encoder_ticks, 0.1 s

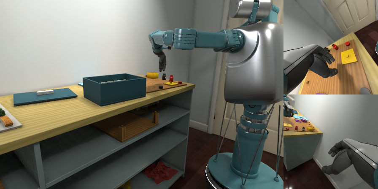R joints -3 147 -21 94 31 57 100, 499 -371 1042, -5 32 -95, 81 57 15, 48, tips 15 15 124, 21 78 126, 4 78 125. L joints 78 90 -62 109 116 -63 -43, 448 381 916, 0 -1 -100, -55 83 -1, 26, tips 15 -26 124, 24 -67 126, 7 -68 126. Torso joints 198. Base. Camera -435 1174 1068, 78 -56 -27, -58 -81 2
2016,3720,1804,3117,2398,2699,3180,48,15,15,124,21,78,126,4,78,125,2934,3074,1343,3289,3366,1327,1562,26,15,-26,124,24,-67,126,7,-68,126,198,0,0,2048

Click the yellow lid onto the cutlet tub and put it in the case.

2016,3720,1804,3117,2398,2699,3180,48,16,15,124,21,78,126,4,79,125,2902,3089,1329,3429,3255,1441,1747,26,15,-26,124,24,-67,126,7,-67,126,198,0,0,2048
